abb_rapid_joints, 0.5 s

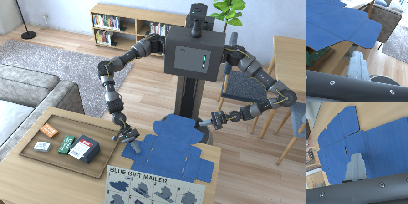R joints 82 39 -106 79 -23 12 -33, 682 -187 25, 38 63 -67, -4 -72 -70, 0. L joints 63 60 -122 126 15 2 -136, 361 136 3, 26 -90 -35, -96 -28 0, 0. Torso joints 650. Base. Camera 1499 108 1227, -70 -18 -69, -26 96 1
T_ROB_R: MoveAbsJ [82.5,39.1,-106.0,79.3,-22.7,11.8,-33.4], vmax, fine, tool0;
T_ROB_R: g_MoveTo 0.0;
T_ROB_L: MoveAbsJ [62.7,60.4,-122.1,126.0,15.0,1.7,-135.5], vmax, fine, tool0;
T_ROB_L: g_MoveTo 0.0;
Set_torso [650.5];
Set_base [0.0,0.0,0.0];

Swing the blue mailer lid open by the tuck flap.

T_ROB_R: MoveAbsJ [80.0,37.9,-106.3,76.6,-21.0,12.4,-34.7], vmax, fine, tool0;
T_ROB_L: MoveAbsJ [58.8,51.8,-122.0,122.9,19.1,-3.6,-136.5], vmax, fine, tool0;
